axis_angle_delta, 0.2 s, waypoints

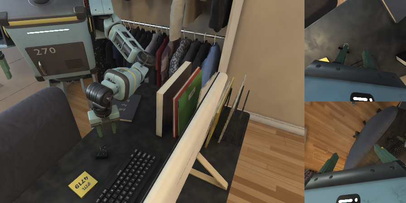R 448 -172 359, 0 0 -100, 0 100 0, 110. L 537 173 92, -11 0 -99, -8 100 1, 45. Camera 1171 187 716, -76 22 -61, 28 96 0

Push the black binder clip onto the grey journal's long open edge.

right position: 0.0 0.0 0.0
left position: 1.9 -2.0 -1.2; rotation: -0.01 0.19 -0.98 8.4
